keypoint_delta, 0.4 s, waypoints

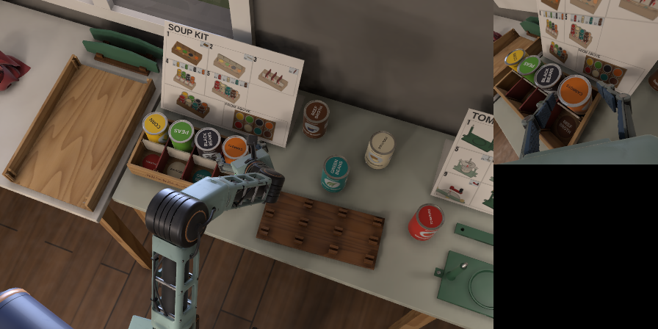R -106 1455 670, -31 69 65, 90 1 43, 97. Camera 1575, -5 92 40, 100 6 0

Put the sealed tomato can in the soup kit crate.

R543476456528500538545500489
